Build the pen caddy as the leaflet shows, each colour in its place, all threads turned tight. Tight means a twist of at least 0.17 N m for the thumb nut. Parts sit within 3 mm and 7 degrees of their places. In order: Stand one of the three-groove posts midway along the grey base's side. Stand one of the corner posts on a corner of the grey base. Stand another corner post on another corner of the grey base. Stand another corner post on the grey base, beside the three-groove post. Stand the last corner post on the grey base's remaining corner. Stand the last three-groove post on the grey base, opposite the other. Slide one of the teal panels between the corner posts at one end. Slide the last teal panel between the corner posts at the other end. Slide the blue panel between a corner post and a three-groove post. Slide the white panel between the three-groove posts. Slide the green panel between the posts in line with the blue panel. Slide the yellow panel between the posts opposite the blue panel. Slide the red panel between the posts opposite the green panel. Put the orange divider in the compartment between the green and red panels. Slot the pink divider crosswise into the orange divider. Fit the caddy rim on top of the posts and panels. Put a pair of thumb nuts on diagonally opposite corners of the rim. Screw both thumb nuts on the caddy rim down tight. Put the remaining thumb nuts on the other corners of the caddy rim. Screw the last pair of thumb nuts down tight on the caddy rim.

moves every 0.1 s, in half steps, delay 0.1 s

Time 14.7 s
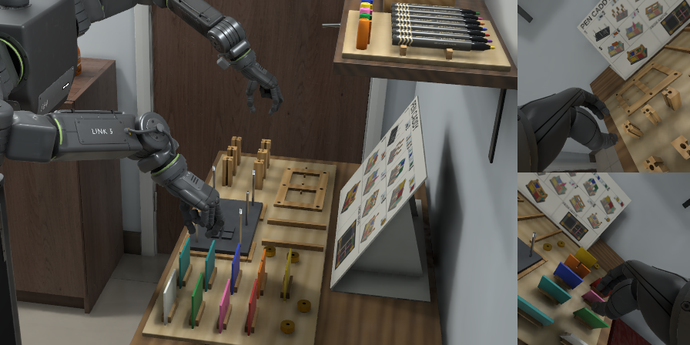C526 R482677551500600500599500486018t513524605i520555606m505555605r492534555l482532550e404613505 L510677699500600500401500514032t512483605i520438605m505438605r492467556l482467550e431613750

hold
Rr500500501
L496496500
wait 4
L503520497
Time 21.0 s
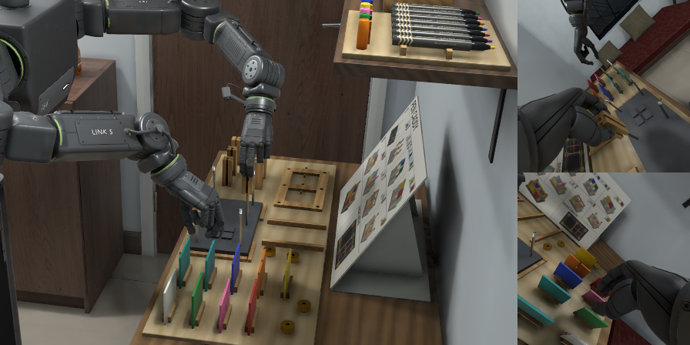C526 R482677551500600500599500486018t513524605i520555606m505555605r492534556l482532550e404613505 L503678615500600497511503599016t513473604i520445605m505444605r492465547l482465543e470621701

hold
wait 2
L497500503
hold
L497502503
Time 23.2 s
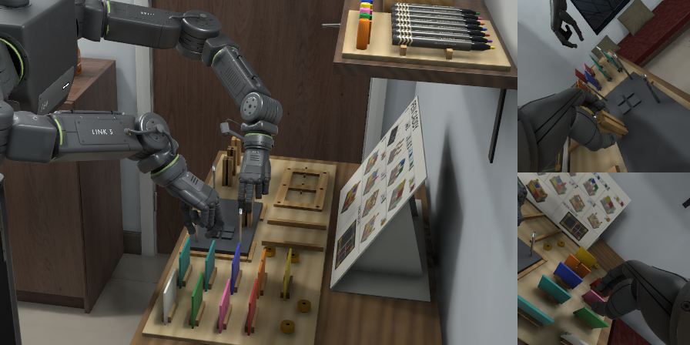C526 R482677551500600500599500486018t513524605i520555606m505555605r492534556l482532550e404612505 L503698615500600498511502599031t512482604i520438605m505438605r492466551l482466545e470632698

L499428507r500500502
L500400520
L503404549500502500500r500500502l500500502e494450545
L507434589r500500502e481466570
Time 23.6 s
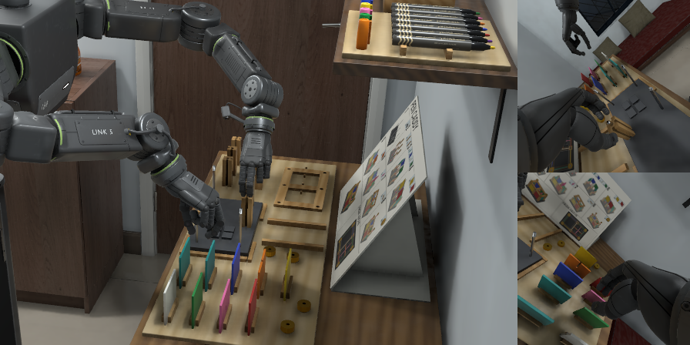C526 R482677551500600500599500486018t513524605i520555606m505555605r492534556l482532550e404612505 L503686617500600498511502599032t513483604i520439605m505438605r492466553l482467549e470627701

L511470622501504502500e472488583
L516492642r500500501e463498589
L517504648501504502500
L516506651503504501500
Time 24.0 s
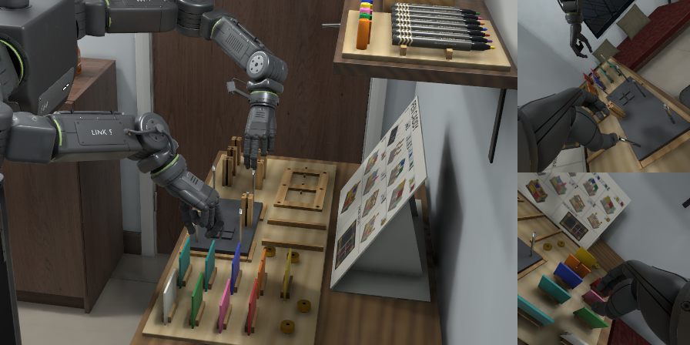C526 R482677551500600500599500486018t513524605i520555606m505555605r492534556l482532550e404613505 L505681636500600498512502599032t513483604i520439605m505438605r492466555l482467550e466622714

L514512647
L514520643503504501500e459510560
L512534618
L508546582
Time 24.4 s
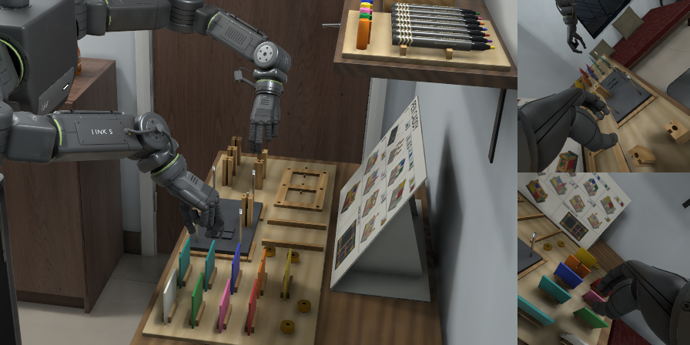C526 R482677551500600500599500486018t513524605i520555606m505555605r492534556l482532550e404613505 L508683659500600499514501599032t513483604i520439605m505438605r492466555l482467550e458624726

L505546544
L499530518502500499500
L498514505
hold
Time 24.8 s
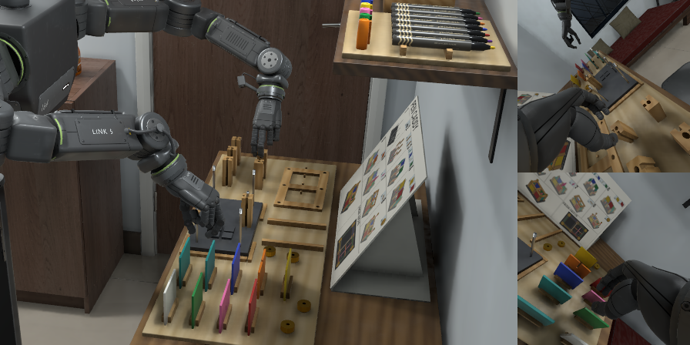C526 R482677551500600500599500486018t513524605i520555606m505555605r492534556l482532550e404613505 L509690667500600499515501599032t513483604i520439605m505438605r492466555l482467550e456627729

hold
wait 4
L499498498
hold
hold
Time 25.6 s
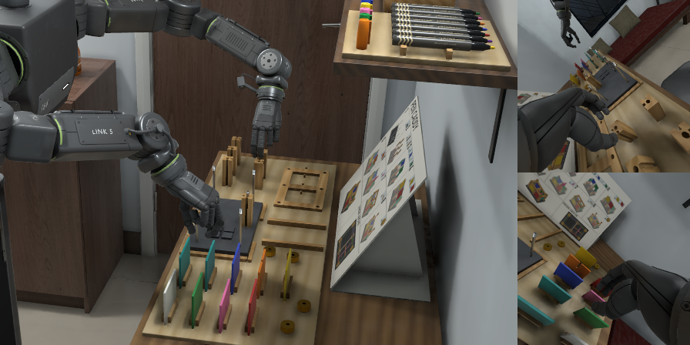C526 R482677551500600500599500486018t513524605i520555606m505555605r492534556l482532550e404613505 L509690667500600500515500599032t513483604i520439605m505438605r492466555l482467550e456627729

hold
L497522499
L497546499t500498500i500501500m500502500
L497562499t500496500i500507500m500504500
L498564501i500508500m500504500
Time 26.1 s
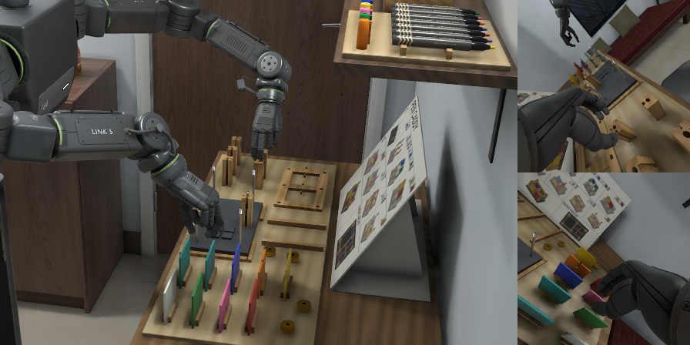C526 R482677551500600500599500486018t513524605i520555606m505555605r492534556l482532550e404613505 L509693666500600500515500599031t513483604i520439605m505439605r492466555l482467550e456629729

L496546502t500497500i500503500m500504500
Lt500497500i500503500m500504500
Lm500504500
Lt499497500m500503500
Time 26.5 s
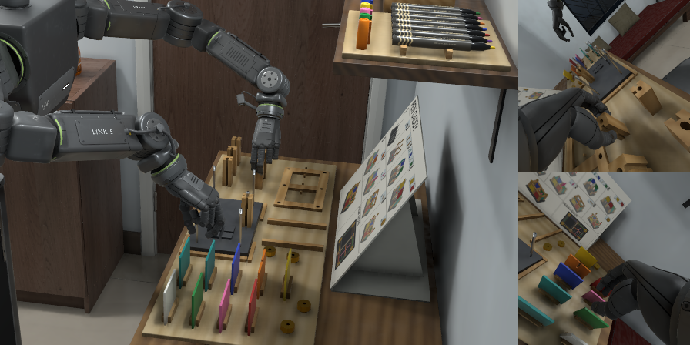C526 R482677551500600500599500486018t513524605i520555606m505555605r492534556l482532550e404613505 L509701666500600500515500599021t513479604i520445605m505444605r492466555l482467550e457633727

Lt500497500i499500500m500501500
Lt501488497i499504499m500504498r500500498l500500498
L498484501t502480493i499508497m500508496l501500498
L497454499t502480493i499510497m500509496r500500497e501472506
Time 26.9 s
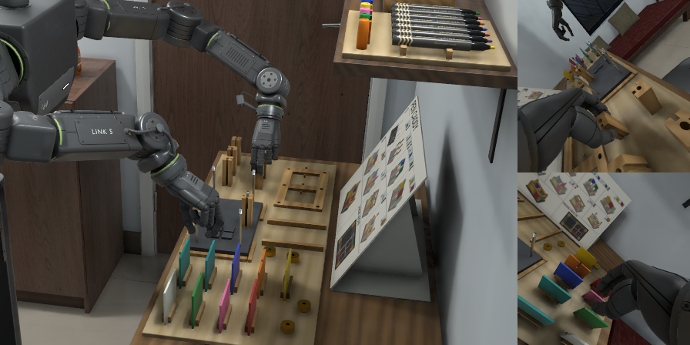C526 R482677551500600500599500486018t513524605i520555606m505555605r492534556l482532550e404613505 L509701666500600500515500599018t513476604i520446605m505446605r492466554l482467549e456633727

L497414499t502480493i498511496m499511496l501500498
L497378499m499511496r500500498
L491362484r500500498l500500498
L478366457i499511497m500510496r500500498l500500498e502442504
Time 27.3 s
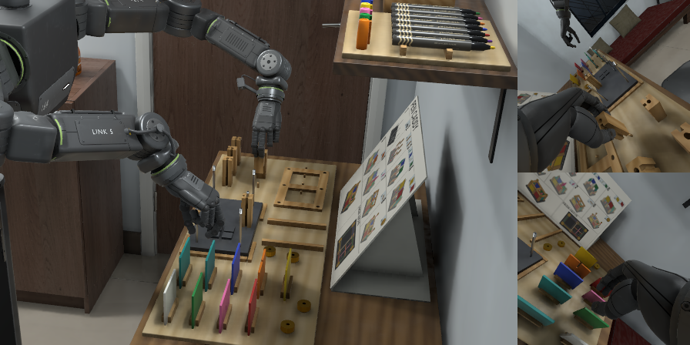C526 R482677551500600500599500486018t513524605i520555606m505555605r492534556l482532550e404613505 L509688666500600500514500599016t513476604i519447605m505447605r492466552l483467547e456627729

L464394424e513450490
L448434390r500500498l500500498e521464473
L438470368e532478455
L433490357t501482494i499509497m500508497r500499498l500499499e538488443
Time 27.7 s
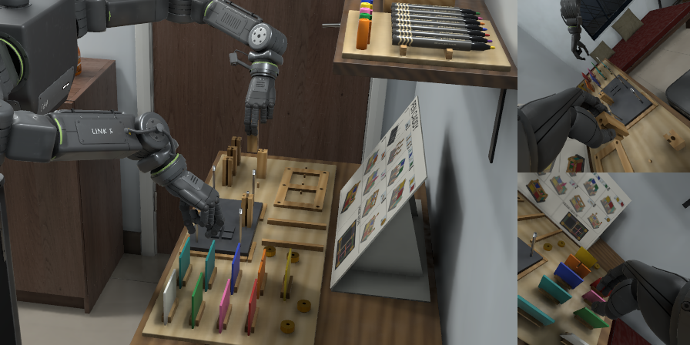C526 R482677551500600500599500486018t513524605i520555606m505555605r492534556l482532550e404613505 L503672653500600500514500599016t513476604i520447605m505447605r492467549l482467545e457619729

L431496353t501483495l500499499e540488434
L429498352t501484495i499508497e544486418
L429500352t501485496i499507498m499507497r499499499l500499499e543482410
L429498352t501486496
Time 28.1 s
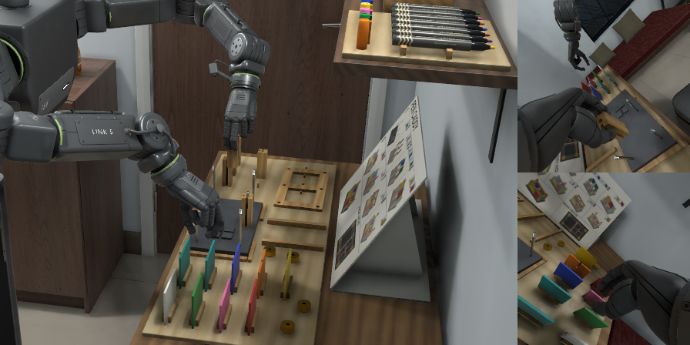C526 R482677551500600500599500486018t513524605i520555606m505555605r492534556l482532550e404613505 L493671629500600501514499599016t513476604i520447605m505447605r492466548l482466544e463616718

L430500354
L430498356496498502500r500499499e531486385
L439504376m500506498e523488395
L453514407
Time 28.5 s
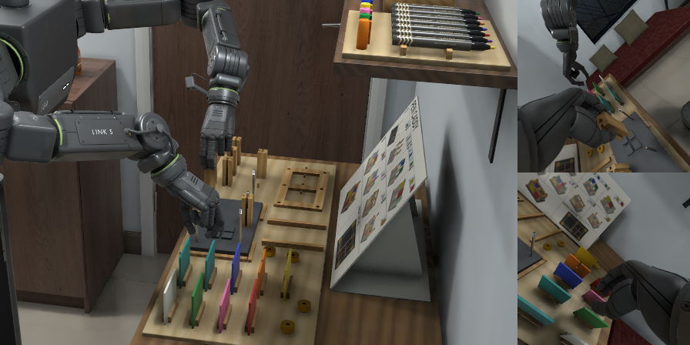C526 R482677551500600500599500486018t513524605i520555606m505555605r492534556l482532550e404613505 L482671605499600500514500599017t513476604i520447605m505447605r491465547l482465543e470613701

L471516441497500499500
hold
L493506490
hold
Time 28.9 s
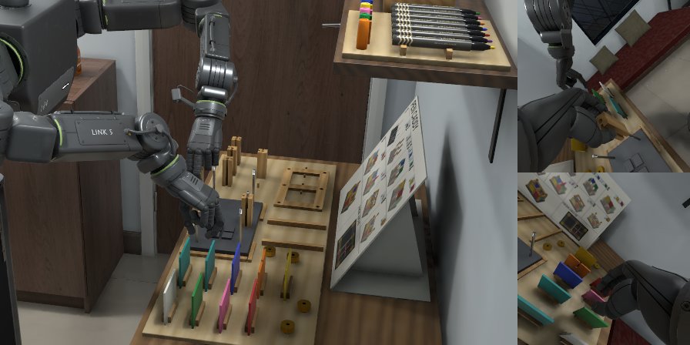C526 R482677551500600500599500486018t513524605i520555606m505555605r492534556l482532550e405612505 L477673595499600500514500599017t513476604i520447605m505446605r492464547l482465543e472612690

hold
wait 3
L497500503
L498500505t502487496i499507498r500499500
hold
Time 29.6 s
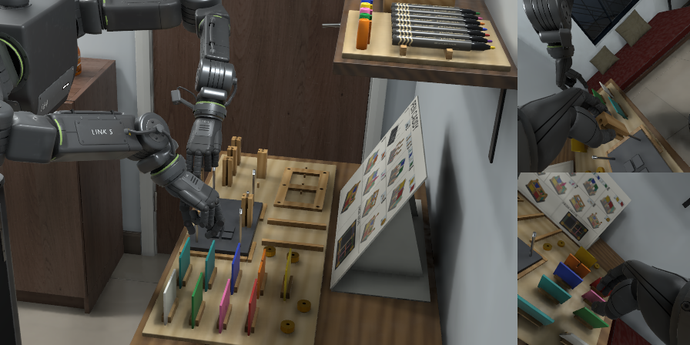C526 R482677551500600500599500486018t513524605i520555606m505555605r492534556l482532550e404612505 L477673595500600499514501599017t513476604i520447605m505446605r492464547l482465543e472613690

hold
L497498503
Lt501486496m500507497
hold
hold
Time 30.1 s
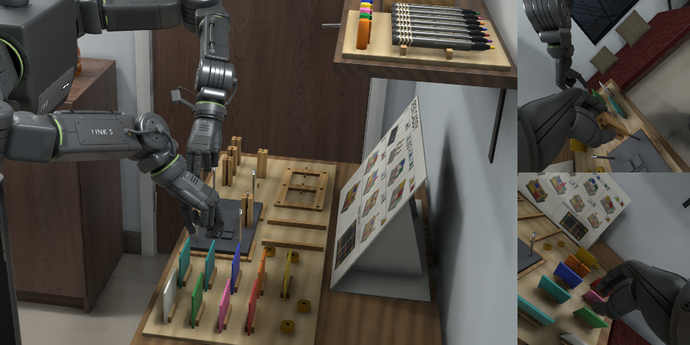C526 R482677551500600500599500486018t513524605i520555606m505555605r492534556l482532550e404612505 L477674595499600499514501599017t513476604i520447605m505446605r492464547l482465543e472613690

L499502503498498501500
L500504500497498503500
L498508501
L499510503
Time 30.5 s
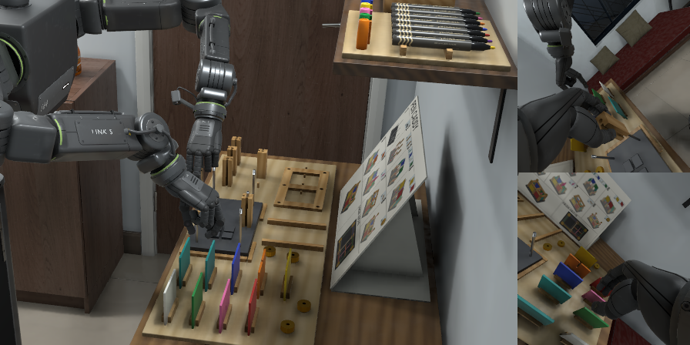C526 R482677551500600500599500486018t513524605i520555606m505555605r492534556l482532550e404612505 L477674595499600499513501599017t513476604i520447605m505447605r492464547l482465543e472613690

L499512503
L499514503
hold
hold
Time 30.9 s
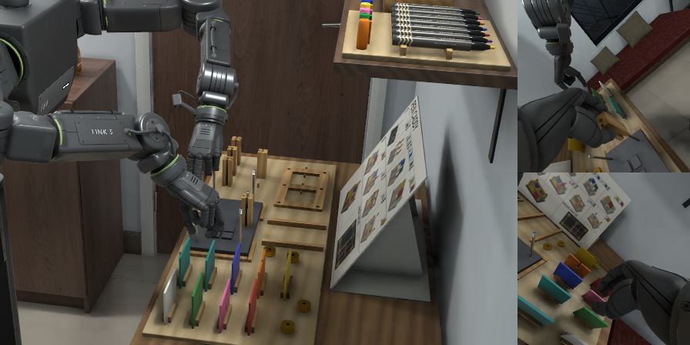C526 R482677551500600500599500486018t513524605i520555606m505555605r492534556l482532550e404612505 L478676595498600498513502599017t513476604i520447605m505447605r492464547l482465543e472615690

hold
hold
L497526503
L497552503499500498500
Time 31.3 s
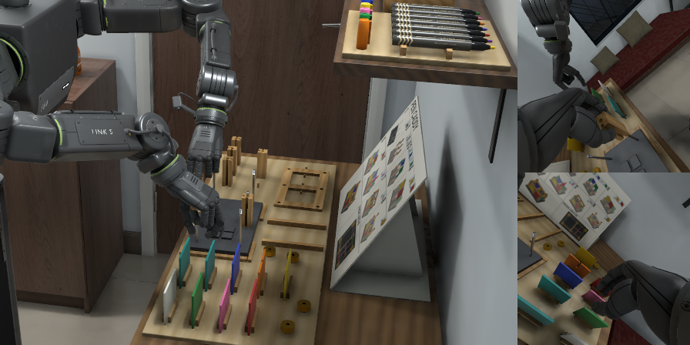C526 R482677551500600500599500486018t513524605i520555606m505555605r492534556l482532550e404612505 L478677595498600498513502599017t513476604i520447605m505447605r492464547l482465543e472615690

L497578503
L496588502e501546482
L496586502
L496576502t501489497i499506498m500505498
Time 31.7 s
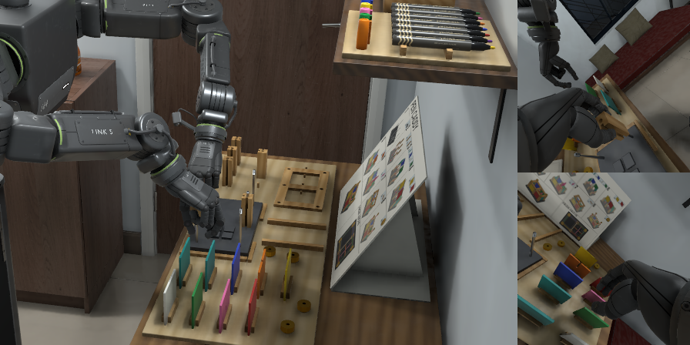C526 R482677551500600500599500486018t513524605i520555606m505555605r492534556l482532550e404612505 L478687595498600498513502599017t513476604i520447605m505447605r492464547l482465543e472621689

L497552503t500496499i500502499m500502499
L497528503t500501500i500499500m500499500
Lt500501500i500499500m500499500
Lt500502500i500498500m500498500
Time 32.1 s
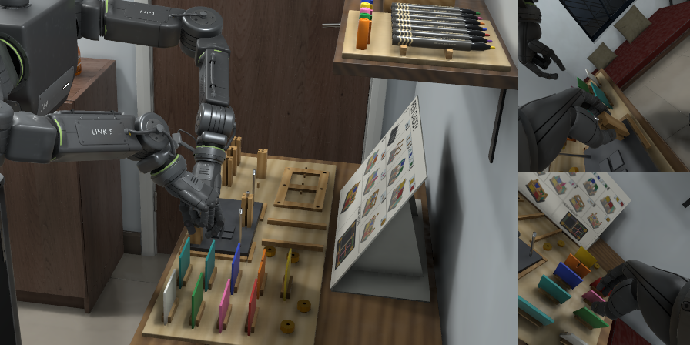C526 R482677551500600500599500486018t513524605i520555606m505555605r492534556l482532550e404612505 L477697595498600498513502599019t513477604i520446605m505446605r492464547l482465543e472627687

Lt500502500i500497500m500498500
L499500503t500505500i500494500m500494500r500501501l500500501
Lt500504500l501502502
Lr500502505l500502504
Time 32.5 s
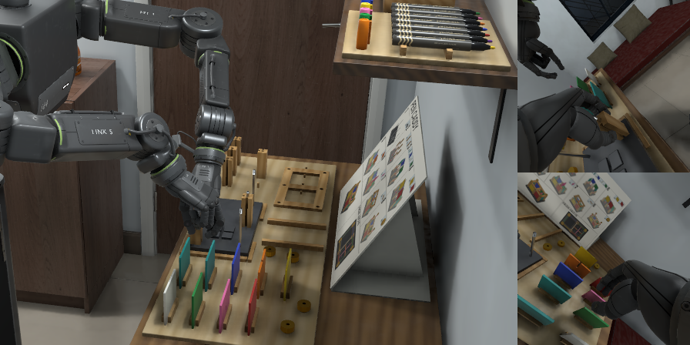C526 R482677551500600500599500486018t513524605i520555606m505555605r492534556l482532550e404612505 L477698595499600498513502599025t513480604i520442605m505442605r492464547l482465543e472627687

Lr500501503l500501503
L498484501r500502503
L498460501r500501504l501500501
L499428507t500501500i500499500m500499500r500500504l501500501
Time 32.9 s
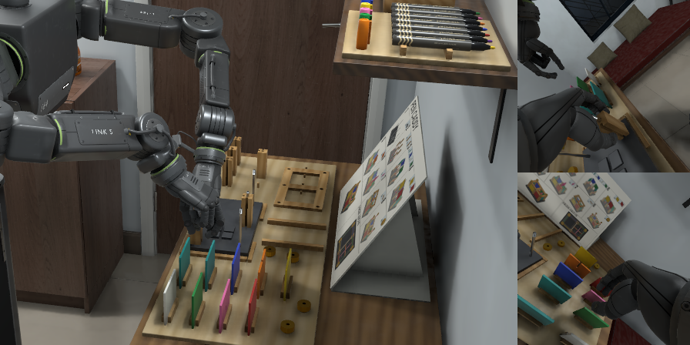C526 R482677551500600500599500486018t513524605i520555606m505555605r492534556l482532550e404612505 L477698595499600498513502599031t513483604i520439605m505439605r492466551l482467547e472627687

L500400520l500500501e502440528
L504404549l500500501
L511434587502500499500r500500501l500500501
L519468619l500500501
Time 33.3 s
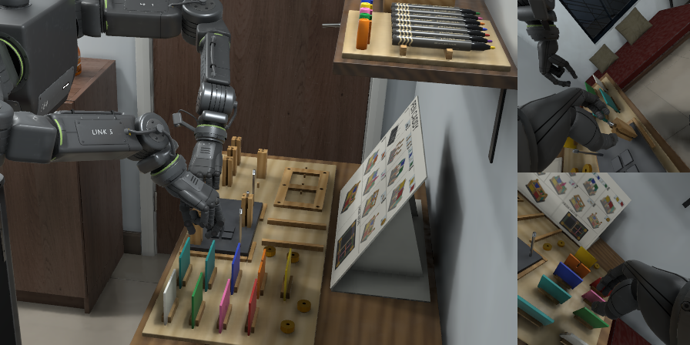C526 R482677551500600500599500486018t513524605i520555606m505555605r492534556l482532550e404612505 L478684598499600498513502599033t513483604i520438605m505438605r492466555l482467548e472619692

L523490639l500500501
L524500645l500500501e459510622
L523506648503502501500e452510616
L523506648e446508608
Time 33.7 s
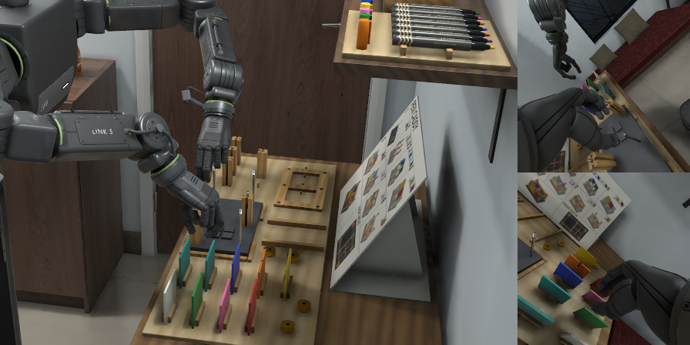C526 R482677551500600500599500486018t513524605i520555606m505555605r492534556l482532550e405612505 L482680618500600498513502599033t513483604i520438605m505438605r492466555l482467549e467618711

L521506649
L523506648502502499500
L523506648
L522510646e436510573
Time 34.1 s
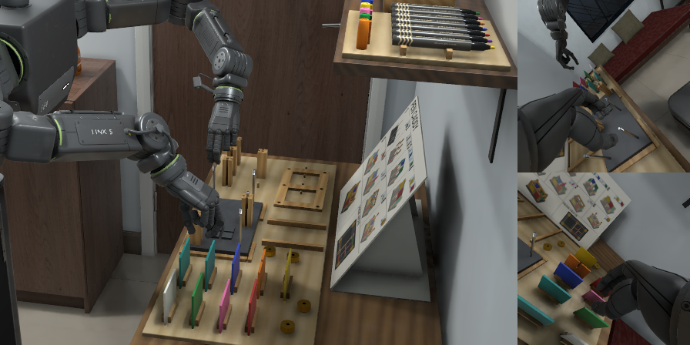C526 R482677551500600500599500486018t513524605i520555606m505555605r492534556l482532550e404613505 L486681642500600499514501599033t513483604i520438605m505438605r492466555l482467549e457620728

L522520641e439510563
L518532617e455512542
L512546580
L505546544
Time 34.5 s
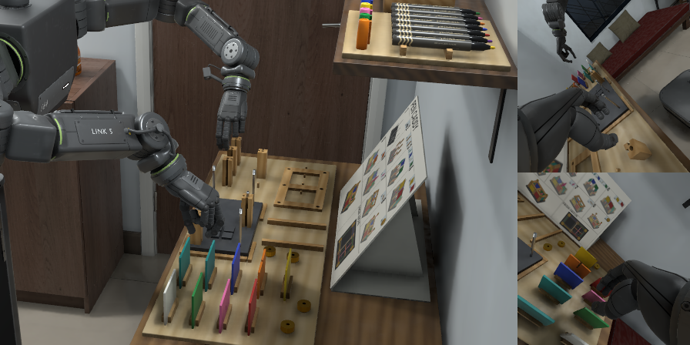C526 R482677551500600500599500486018t513524605i520555606m505555605r492534556l482532550e404613505 L489684664500600499514501599033t513483604i520438605m505438605r492466555l482467549e447622740

L502532519
hold
L499504503502500499500
hold
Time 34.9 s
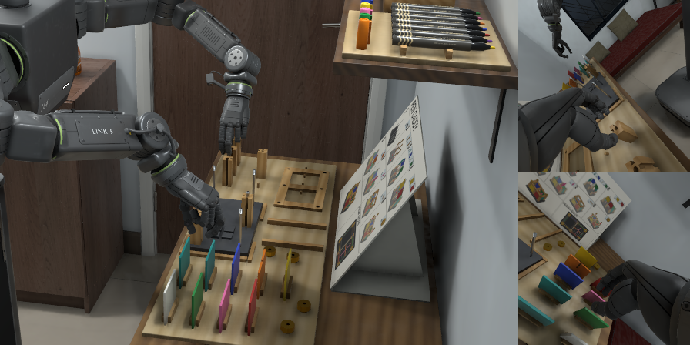C526 R482677551500600500599500486018t513524605i520555606m505555605r492534556l482532550e405613505 L490690669500600499514501599033t513483604i520438605m505438605r492466555l482467549e445624741

hold
L497522499
L497546499t500498500i500503500m500503500
L498562496502502499500t500495500i500505500m500505500
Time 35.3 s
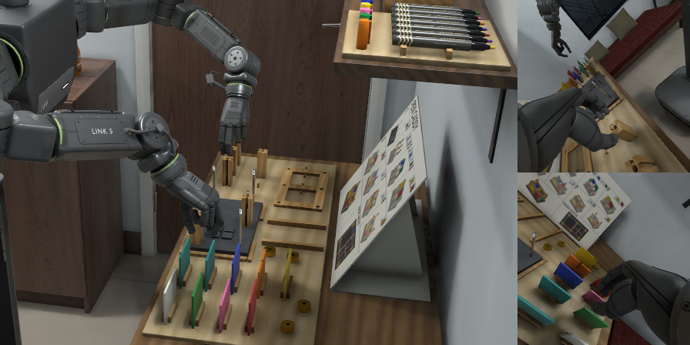C526 R482677551500600500599500486018t513524605i520555606m505555605r492534556l482532550e405613505 L490691670500600500514500599033t513483604i520438605m505438605r492466555l482467549e445624741

L499560498m500505500
L497544499t500496500i500505500m500505500
Lt500496500i500505500m500505500
L497508499500500500500
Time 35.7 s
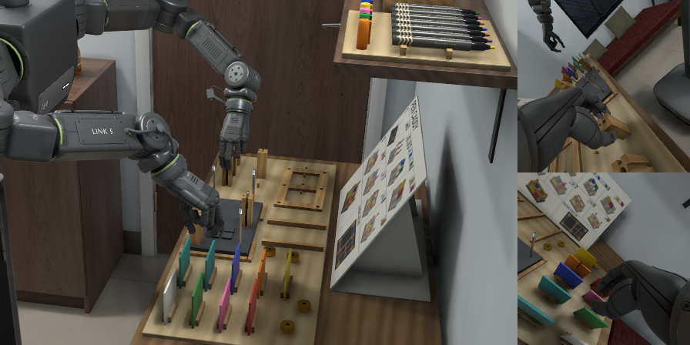C526 R482677551500600500599500486018t513524605i520555606m505555605r492534556l482532550e405613505 L491700669500600501515499599023t513479604i520443605m505443605r492466555l482467549e447628739

Lt500501500i500501500m500501500
L498500501t501492498i499504499m500504498r500500499
Lt502483495i499507498m500507497r500500497l501500498
L498486501t502478493i498510497m499510496
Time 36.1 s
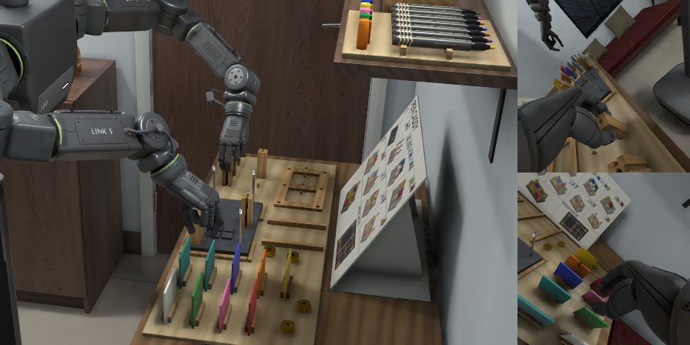C526 R482677551500600500599500486018t513524605i520555606m505555605r492534556l482532550e404613505 L490701669500600501515499599019t513478604i520446605m505446605r492466555l482467549e447629738

L498460501
L498426501t502479493i498512496m499511496r500500498l500500498e495468509
L498392501r500500498e488454517
L496374491t501480493i499511496m500510496r500500498l500500498e491448513
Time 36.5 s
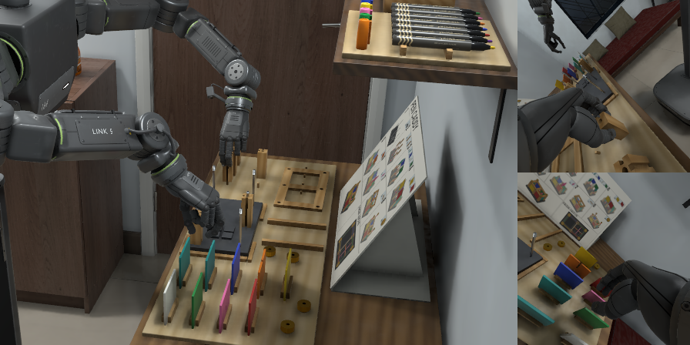C526 R482677551500600500599500486018t513524605i520555606m505555605r492534556l482532550e405613505 L490696669500600501515499599017t513476604i519446605m505447605r492466552l482467547e446627739

L491368475t501482494i499510497m500509497r500500498l501499498
L484386446t501483495i499508498m500508497r500500498
L477422410498500501500t501485495m500507497r500500498l500499498
L470458384t501486496i499507498r500499498
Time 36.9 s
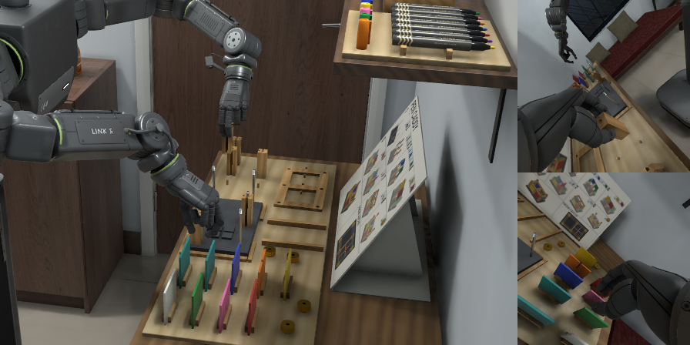C526 R482677551500600500599500486018t513524605i520555606m505555605r492534556l482532550e404613505 L490676666500600500515499599017t513476604i520447605m505447605r492466550l483466545e446619741

L469480373498498501500t501488496m500506497e558482439
L470496386t501488497i499506498m500506498l500499499
L477510416t501489497r499499499
L483516448t501486496i499507498
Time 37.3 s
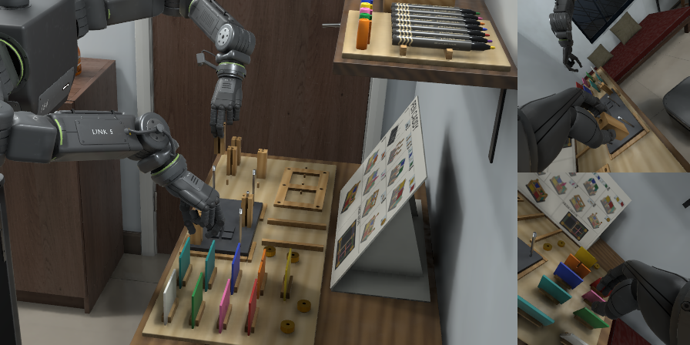C526 R482677551500600500599500486018t513524605i520555606m505555605r492534556l482532550e404613505 L486671647500600500514500599017t513477604i520447605m506447605r492466548l482466543e454616732

L489514476m499507497
L494506492r500499499
hold
L498500501497500499500
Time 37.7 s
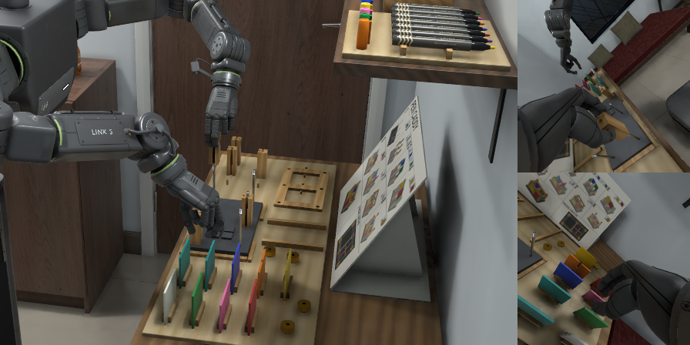C526 R482677551500600500599500486018t513524605i520555606m505555605r492534556l482532550e404613505 L484673640500600500514500599017t513477604i520447605m505447605r491465547l482465543e457616728

hold
Lt501485496
L498498501500500500500
L497502499
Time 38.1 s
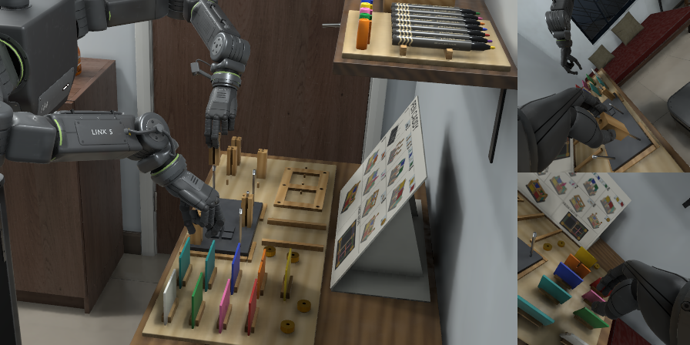C526 R482677551500600500599500486018t513524605i520555606m505555605r492534556l482532550e404613505 L484673640500600499514501599017t513477604i520447605m505447605r492464547l482465543e457616728

L497506499501502502500
L497510499
L497512499
L497514499
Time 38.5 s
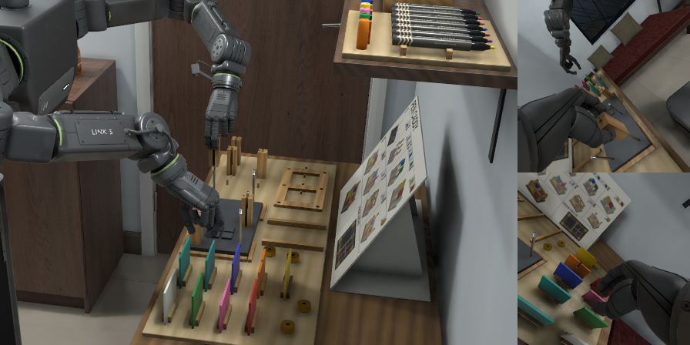C526 R482677551500600500599500486018t513524605i520555606m505555605r492534556l482532550e404613505 L484674640499600499515501599017t513477604i520447605m505447605r492464547l482465543e457617728

L498514501t501486496m500506498
hold
Lt501487496
hold
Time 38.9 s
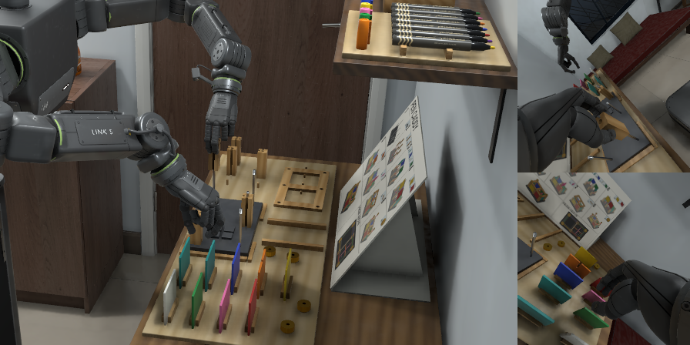C526 R482677551500600500599500486018t513524605i520555606m505555605r492534556l482532550e404613505 L484677640499600499515501599017t513476604i520446605m505447605r492464547l482465543e458618727

Li500506498
hold
hold
L496526502t501486496i499507498m500507497
L496552502502500499500t501485496
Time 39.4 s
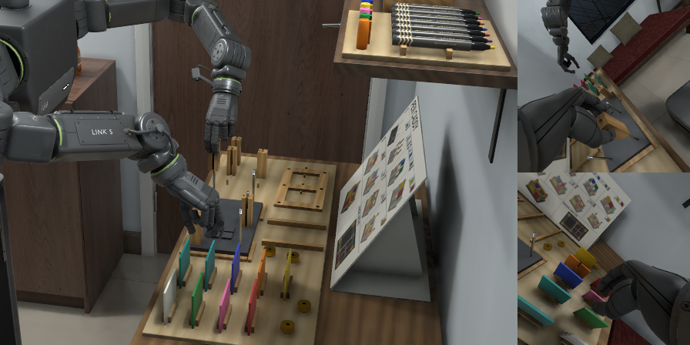C526 R482677551500600500599500486018t513524605i520555606m505555605r492534556l482532550e404613505 L484677640499600499515501599017t513476604i520446605m505446605r492464547l482465543e458618727

L496578502e508532488
L498588501e509536485
L496588502e510534482
L496578502t501489497i499505499m499505498e507532486
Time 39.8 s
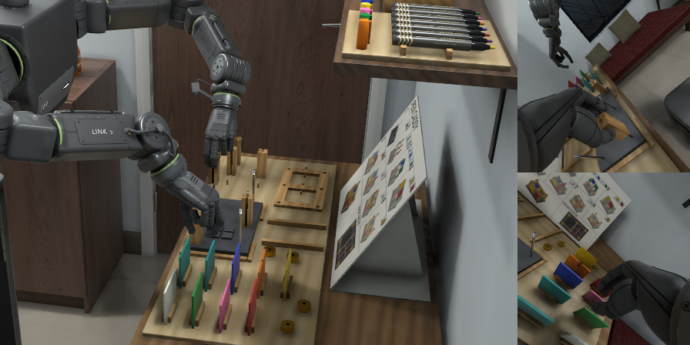C526 R482677551500600500599500486018t513524605i520555606m505555605r492534556l482532550e404612505 L484687640499600500515500599017t513476604i520447605m506446605r492464547l482465543e459622726

L496552502t500496499i500502499m500502499e504528489
L496528500t500501500i500499500m500499500e502514495
Lt500501500e501508497
L498502501t500501500i500498500m500498500
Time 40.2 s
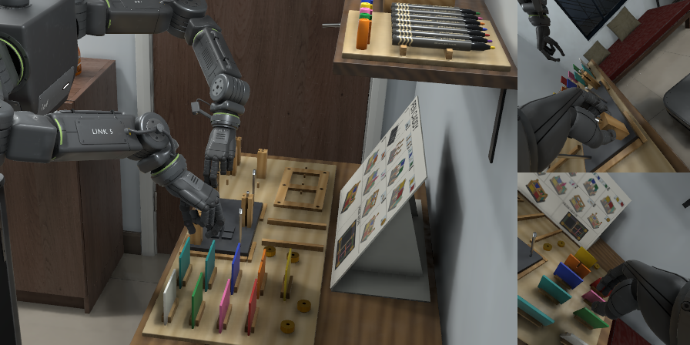C526 R482677551500600500599500486018t513524605i520555606m505555605r492534556l482532550e404613505 L483697640499600500515500599019t512478604i521446605m505446605r492464547l482465543e459627724

Lt500502500i500497500m500497500
Lt500505500i500494500m500493500r500501501l500501501
hold
Lt500503500r500500504l500501503
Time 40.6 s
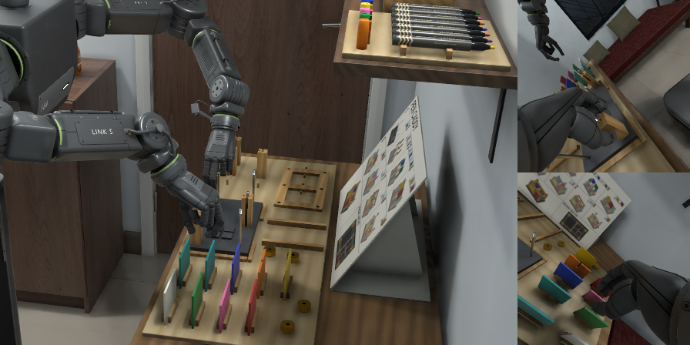C526 R482677551500600500599500486018t513524605i520555606m505555605r492534556l482532550e404613505 L483698640499600500515500599026t512480604i520442605m506442605r492464547l482465543e460627724

Lm500499500r500501504l500501503
L498484501r500501506l501501505
L498454501
L500424511i499499500r500500504l500500502
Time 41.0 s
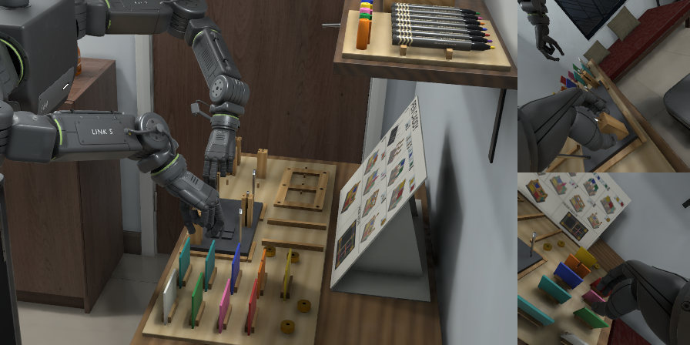C526 R482677551500600500599500486018t513524605i520555606m505555605r492534556l482532550e404613505 L483697640499600500515500599032t512483604i520439605m506438605r492466552l482467547e459627724

L503400531r500500502l500500502
L509410564e464460551
L518442604e448474565
L525478633500500500500
